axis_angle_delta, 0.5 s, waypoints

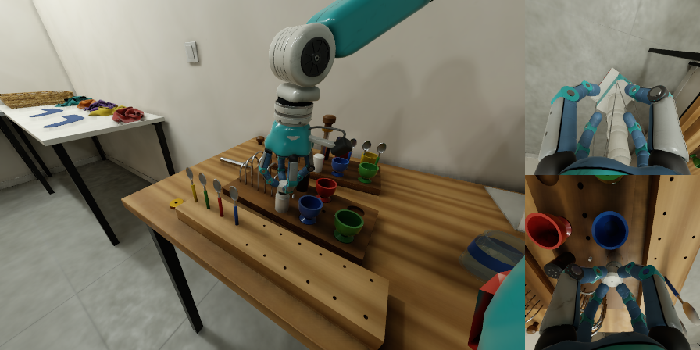R 374 -271 88, 8 -2 -100, 49 87 2, 22, tips 0 -19 121, 18 0 121, 0 17 121, -17 0 121. L 364 316 180, 1 -1 -100, 99 -15 1, 49, tips 0 31 123, 31 0 123, 0 -31 123, -32 0 123. Base. Head -36 30. Camera 150 -53 284, 70 -51 -50, -59 -81 0

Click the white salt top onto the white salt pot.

right position: 0.0 0.1 -0.2; rotation: 0.43 -0.90 0.00 6.0; gripper: 0.7; thumb: 0.0 1.8 -1.1; index: -2.7 -0.2 -1.8; middle: 0.1 -2.4 -1.5; ring: 2.6 -0.2 -1.8
left gripper: 5.0; thumb: 0.0 -0.1 -0.1; index: 0.0 0.0 0.0; middle: 0.0 0.0 0.0; ring: 0.0 0.0 0.0
base: 0.0 0.0 0.0
